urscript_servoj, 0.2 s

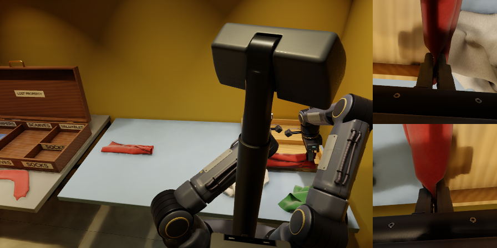R joints 4 40 -4 83 -35 58 -77, 539 -327 859, 0 -20 -98, 100 -1 0, 4. L joints -58 82 -67 61 -130 -76 97, 539 -85 859, -1 1 -100, -100 1 1, 5. Torso joints 465. Base. Camera -358 40 1634, 81 18 -56, 17 -98 -7
servoj([0.0652, 0.7060, -0.0693, 1.4472, -0.6075, 1.0126, -1.3448]) # right
rq_move(245) # right
servoj([-1.0117, 1.4224, -1.1624, 1.0616, -2.2755, -1.3281, 1.6890]) # left
rq_move(243) # left
set_torso([0.465])
set_base([0.000, 0.000, 0.0000])

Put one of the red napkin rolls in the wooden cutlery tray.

servoj([0.0715, 0.7505, -0.0670, 1.3929, -0.6050, 1.0161, -1.3534]) # right
servoj([-0.9697, 1.4459, -1.1583, 1.0028, -2.2714, -1.3325, 1.6989]) # left
